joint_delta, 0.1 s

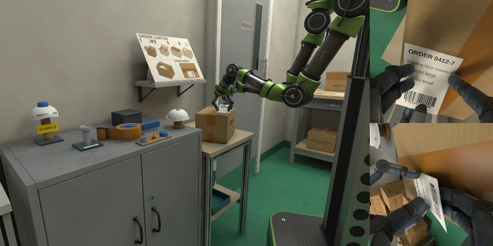R joints 20 12 86 -90 101 -83, 548 -166 198, 12 74 -67, -11 -66 -75, 17, tips 0 -18 145, 12 16 146, -12 17 147. L joints -32 19 94 -9 -74 -135, 556 -108 185, -4 -35 -94, 99 10 -8, 46, tips 0 32 145, 12 -31 147, -12 -31 147. Torso joints 685. Base. Camera 444 1206 436, 25 -94 -25, -97 -25 -1

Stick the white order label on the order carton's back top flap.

R538495520505513516508t500494500i500506500m500506500 L500500500500500500501t500500500i500500500m500500500 B500500500
